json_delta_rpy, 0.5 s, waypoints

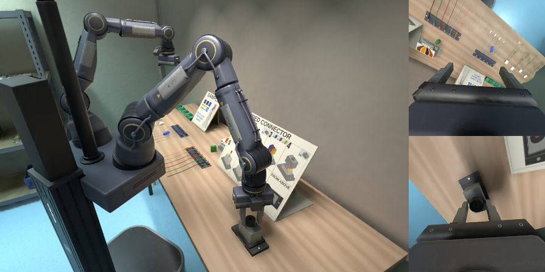R 117 -609 87, -1 0 -100, 68 -73 0, 41. L 510 62 368, 0 0 -100, 0 100 0, 110. Base. Camera -399 -830 669, 71 54 -46, 59 -81 -4

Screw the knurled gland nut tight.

{"right": {"position": {"x": 0.2, "y": 0.3, "z": -0.1}, "rotation": {"roll": 0.1, "pitch": -0.4, "yaw": 65.6}}, "left": {"position": {"x": -0.1, "y": -0.1, "z": 0.1}, "rotation": {"roll": 0.0, "pitch": -0.1, "yaw": 0.0}}, "base": {"forward": 0.0, "left": -0.1, "turn_left": 0.0}}
